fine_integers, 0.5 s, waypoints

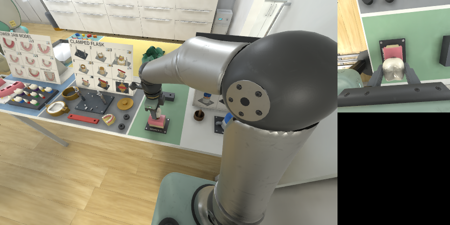R 352 309 116, 1 -1 -100, 100 1 1, 49. Camera 5 166 605, 59 13 -80, 22 -98 0
35244,30949,11555,22048,22234,-33,4863

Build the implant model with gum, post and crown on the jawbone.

35230,30927,9286,22074,22262,-142,3542
